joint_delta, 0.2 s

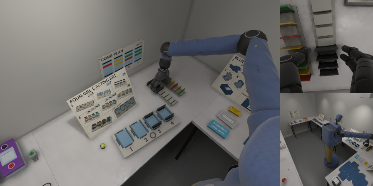R joints 102 50 -125 88 -64 8 40, 804 -475 53, -1 0 -100, 3 100 0, 93, tips 0 -58 176, 15 58 178, -15 57 178. Torso joints 732. Base. Camera 196 169 1001, 51 -38 -77, -55 -83 5

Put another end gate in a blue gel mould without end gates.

R496501501500504496500501t500500500i500500500m500500500 B500500500
